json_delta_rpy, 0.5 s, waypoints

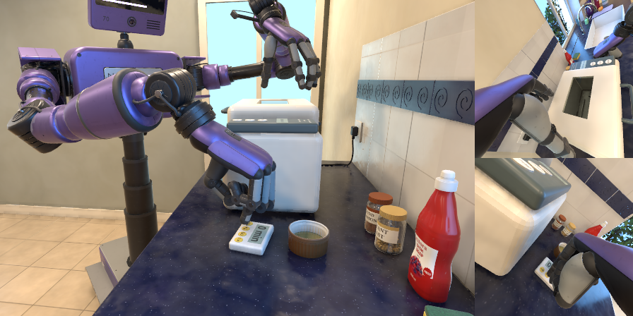R 1013 -62 54, -1 0 -100, 71 71 0, 0, tips 37 77 140, 30 83 218, 11 77 130, -17 70 115, -39 68 105. L 734 346 359, 0 0 -100, -100 0 0, 168, tips 26 19 216, 37 -182 218, 7 -183 219, -22 -184 213, -49 -181 180. Camera 1503 -453 371, -77 58 -26, 61 80 -1

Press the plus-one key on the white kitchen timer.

{"right": {"position": {"x": 0.2, "y": -0.1, "z": -14.7}, "rotation": {"roll": 0.1, "pitch": -0.2, "yaw": -0.1}, "thumb": {"thumb_x": -0.1, "thumb_y": 0.0, "thumb_z": -0.5}, "index": {"index_x": 0.1, "index_y": 1.2, "index_z": -0.3}, "middle": {"middle_x": 0.0, "middle_y": 0.0, "middle_z": -0.1}, "ring": {"ring_x": 0.4, "ring_y": 0.5, "ring_z": 0.2}, "little": {"little_x": 0.3, "little_y": -0.2, "little_z": 0.2}}, "left": {"position": {"x": -0.2, "y": -0.3, "z": 0.6}, "rotation": {"roll": 0.0, "pitch": -0.1, "yaw": 0.0}}}
